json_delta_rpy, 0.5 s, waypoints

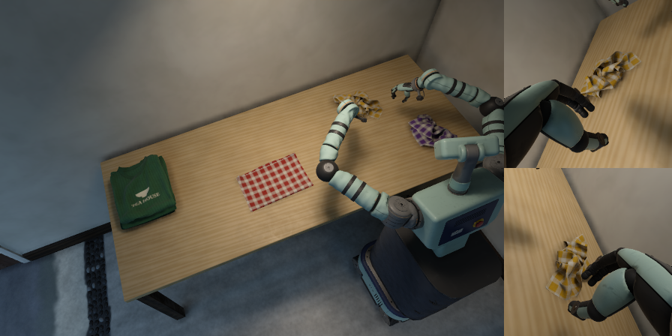R 637 -150 993, 0 0 -100, 86 50 0, 35, tips 12 16 104, 18 63 105, 3 63 105. L 636 131 993, 0 1 -100, -81 59 0, 36, tips 12 -15 105, 18 -64 105, 3 -64 105. Base. Camera -238 837 2394, 50 -11 -86, -37 -93 -9

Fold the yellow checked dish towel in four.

{"right": {"position": {"x": 0.5, "y": 2.0, "z": -0.2}, "rotation": {"roll": -0.3, "pitch": -0.2, "yaw": -0.4}, "thumb": {"thumb_x": 0.1, "thumb_y": -0.3, "thumb_z": 0.0}, "index": {"index_x": 0.0, "index_y": 0.1, "index_z": 0.0}, "middle": {"middle_x": 0.0, "middle_y": 0.1, "middle_z": 0.0}}, "left": {"position": {"x": 0.1, "y": 2.2, "z": -0.5}, "rotation": {"roll": -0.2, "pitch": 0.0, "yaw": 0.0}, "thumb": {"thumb_x": 0.1, "thumb_y": 0.3, "thumb_z": 0.0}, "index": {"index_x": 0.0, "index_y": -0.1, "index_z": 0.0}, "middle": {"middle_x": 0.0, "middle_y": -0.1, "middle_z": 0.0}}, "base": {"forward": 0.7, "left": -18.6, "turn_left": 0.0}}
